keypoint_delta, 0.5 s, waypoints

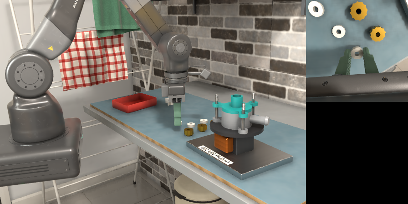R 55 362 984, 0 100 0, -8 0 -100, 23. Camera 408, -2 29 96, 100 6 0

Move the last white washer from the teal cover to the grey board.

R499521498503500513501501491
